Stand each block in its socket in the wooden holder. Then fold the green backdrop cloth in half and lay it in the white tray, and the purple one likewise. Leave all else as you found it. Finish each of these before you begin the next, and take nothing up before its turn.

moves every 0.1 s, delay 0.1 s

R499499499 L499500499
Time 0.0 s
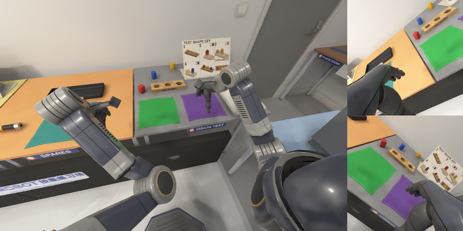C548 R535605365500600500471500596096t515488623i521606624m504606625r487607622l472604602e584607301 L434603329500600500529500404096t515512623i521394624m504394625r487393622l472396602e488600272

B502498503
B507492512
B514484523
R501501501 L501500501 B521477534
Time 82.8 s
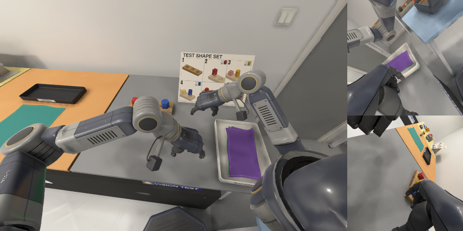C548 R533608349503596529400501507055t515499625i515594625m507544574r490540566l479539559e599602289 L513609300500600510400499507055t515501624i515406626m506457574r490459566l479461559e413576289

hold
R499499499
hold
hold
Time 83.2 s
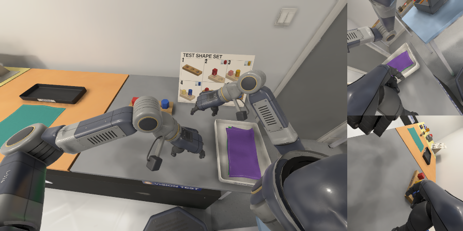C548 R533608349503596529400501507055t515499625i515594625m507544574r490540566l479539559e599602289 L513609300499600510400499507055t515501624i515406626m506457574r490459566l479461559e413576289

done
